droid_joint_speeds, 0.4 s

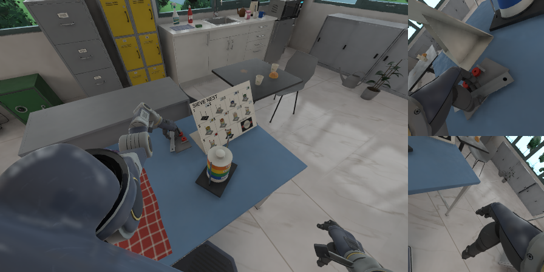R joints 60 -19 -28 126 13 -79 -35, 353 -266 902, 0 1 -100, 100 0 0, 96, tips 15 -12 123, 21 102 125, 4 107 125, -12 107 122, -28 105 102. L joints 46 61 -2 11 39 -79 -105, 522 506 828, 0 0 -100, -65 76 0, 17, tips 15 -33 123, 23 -64 125, 6 -65 124, -10 -43 56, -22 -41 51. Torso joints 651. Base. Head 30 48. Camera 101 41 1511, 58 33 -75, 50 -87 0

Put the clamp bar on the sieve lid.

[0.00, 0.00, 0.00, 0.00, 0.00, 0.00, 0.00, 0.00, 0.000, 0.000, 0.000, 0.000, 0.000, 0.000, 0.000, 0.000, 0.000, 0.000, 0.000, 0.000, 0.000, 0.000, 0.000, -0.03, -0.15, 0.01, 0.38, -0.02, -0.08, 0.27, 0.99, 0.000, -0.008, 0.000, 0.002, 0.003, -0.001, 0.001, 0.006, 0.001, 0.000, 0.000, 0.000, 0.000, 0.000, 0.000, 0.000, 0.000, 0.000, 0.000, 0.00, 0.00]
